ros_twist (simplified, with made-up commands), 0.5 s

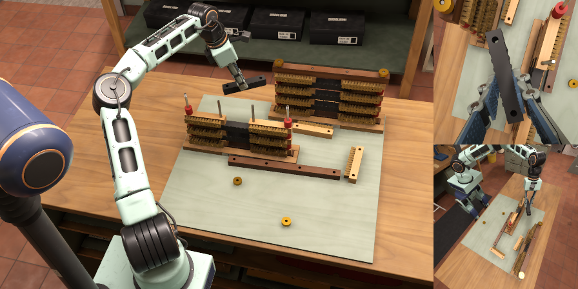R 680 -32 1094, 16 -26 -95, -87 -49 -1, 23. Base. Camera -403 -382 2131, 60 26 -76, 27 -96 -11

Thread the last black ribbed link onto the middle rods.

twist: {linear: {x: -0.148, y: 0.025, z: 0.011}, angular: {x: -0.02, y: -0.01, z: -0.86}}
gripper: {position: 0.000}
cmd_vel: {linear: {x: 0.000, y: 0.000}, angular: {z: 0.000}}
